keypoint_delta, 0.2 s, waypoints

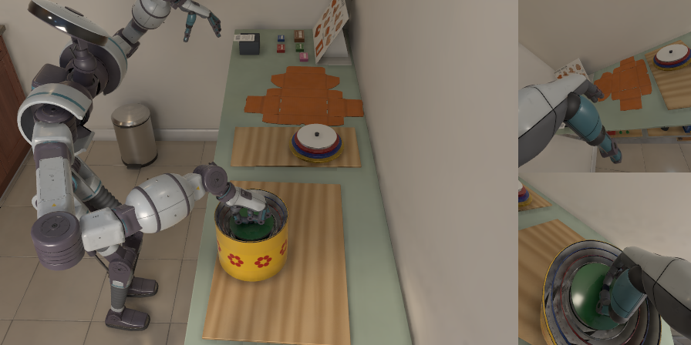R -48 1212 1127, 2 100 0, 100 -2 0, 5, tips 26 39 133, 28 71 135, 9 56 78. L -270 1003 2047, 0 100 0, -95 0 -33, 119, tips 21 14 152, 30 -130 154, 6 -130 154. Base. Camera 1373, -1 66 75, 100 2 0

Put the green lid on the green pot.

R500507500504499498495499498t502513495i502489495m500500500 L500500500
